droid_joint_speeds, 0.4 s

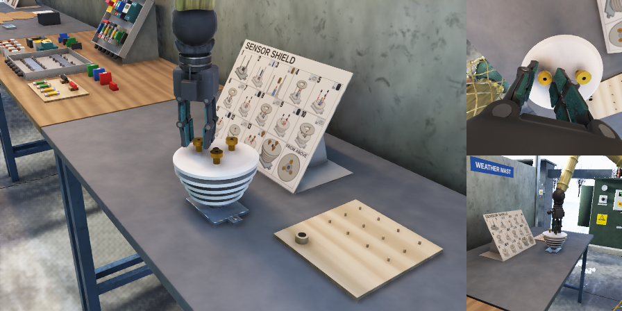R joints 136 22 5 120 -54 -24 23, 620 -298 163, 0 0 -100, 28 -96 0, 33. Torso joints 776. Camera -137 -812 555, 78 44 -43, 49 -87 0

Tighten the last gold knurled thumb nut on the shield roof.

[-0.06, 0.36, 0.27, 0.00, -0.55, -0.34, -1.53, 0.70, 0.000]
